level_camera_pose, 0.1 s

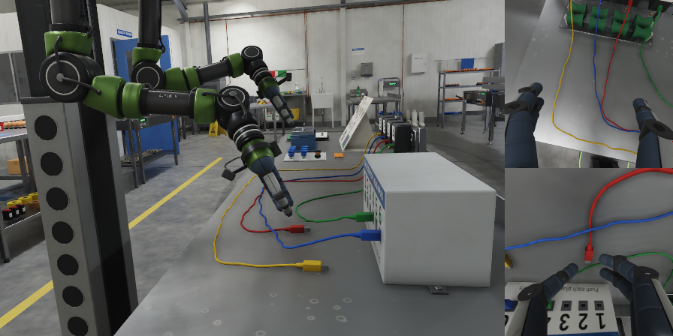R 54 249 797, 42 91 2, -5 0 100, 30, tips 0 -24 146, 12 23 146, -12 23 147. L 113 113 1296, 50 87 -1, -4 2 -100, 126, tips 0 75 145, 12 -74 147, -12 -74 147. Base. Camera 1160, -1 20 98, 100 6 0
R514562449542591502495500600030t500500500i500500500m500500500 L528528574550587499496502400126t500500500i500500500m500500500 B500500500

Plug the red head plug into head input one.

R515564449530595503494499600030
